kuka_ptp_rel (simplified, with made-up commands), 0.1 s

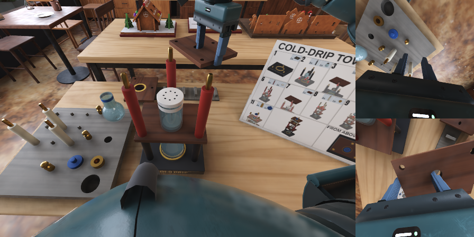R joints 109 36 -87 86 -75 104 -57, 489 -178 984, 0 1 -100, 94 33 0, 74. L joints 110 83 -89 123 103 -106 61, 330 360 926, 1 1 -100, -33 94 1, 36. Torso joints 251. Base. Head -11 49. Camera 106 -15 1175, 64 -12 -76, -19 -98 0

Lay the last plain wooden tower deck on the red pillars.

R: PTP_REL {A1 2.51, A2 -0.18, A3 -1.27, A4 0.85, A5 2.10, A6 -0.13, A7 -3.00}
R: GRIP(66.4)
